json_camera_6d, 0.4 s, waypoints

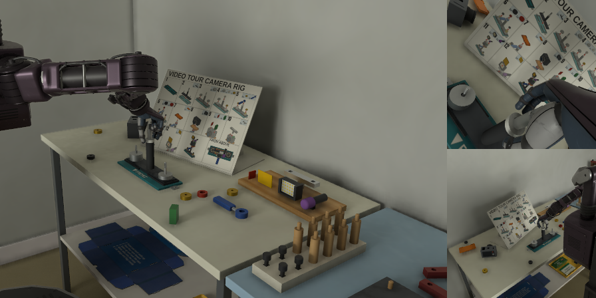R -234 -36 1582, -3 94 34, 60 -26 76, 40, tips 13 13 105, 20 65 105, 5 66 105, -8 34 53, -18 34 48. Base. Camera 636, 3 -94 -34
{"arm": {"position": [-0.234, -0.036, 1.582], "rotation": [-0.799, -0.228, 0.557, 0.601, -0.257, 0.757], "gripper": 0.040, "thumb": [0.013, 0.013, 0.105], "index": [0.020, 0.065, 0.105], "middle": [0.005, 0.066, 0.105], "ring": [-0.008, 0.034, 0.053], "little": [-0.018, 0.034, 0.048]}, "base": [0.000, 0.000, 0.000]}

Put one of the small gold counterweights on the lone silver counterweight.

{"arm": {"position": [-0.223, -0.052, 1.570], "rotation": [-0.778, -0.237, 0.582, 0.628, -0.249, 0.737], "gripper": 0.040, "thumb": [0.013, 0.012, 0.105], "index": [0.020, 0.066, 0.105], "middle": [0.005, 0.067, 0.105], "ring": [-0.008, 0.033, 0.054], "little": [-0.018, 0.034, 0.049]}, "base": [0.000, 0.000, 0.000]}
